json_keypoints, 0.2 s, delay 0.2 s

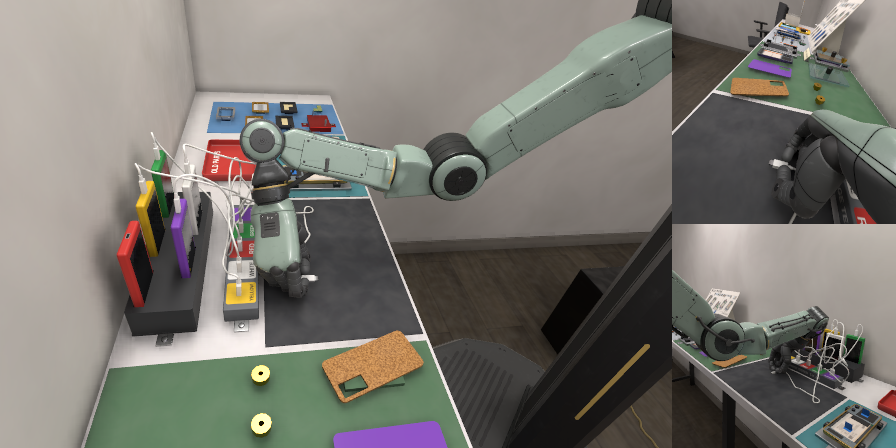R 426 439 0, -19 -31 -93, -55 82 -16, 0, tips 22 42 128, 25 69 130, 8 53 80, -14 51 71. Base. Camera 107 832 532, 44 -66 -61, -79 -61 9
{"arm": {"points": [449.2, 475.7, 111.6, 432.0, 430.7, 1.3, 421.0, 447.2, -1.9], "thumb": [22.1, 41.8, 128.4], "index": [24.7, 68.5, 130.4], "middle": [8.1, 52.6, 80.0], "ring": [-13.5, 50.5, 70.6]}, "base": [0.0, 0.0, 0.000]}

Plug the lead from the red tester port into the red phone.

{"arm": {"points": [449.2, 475.9, 125.5, 432.1, 430.7, 15.1, 421.0, 447.4, 11.9], "thumb": [23.1, 45.8, 127.4], "index": [24.7, 66.5, 129.4], "middle": [8.1, 52.7, 79.1], "ring": [-13.6, 50.1, 70.2]}, "base": [-0.2, 0.0, 0.000]}
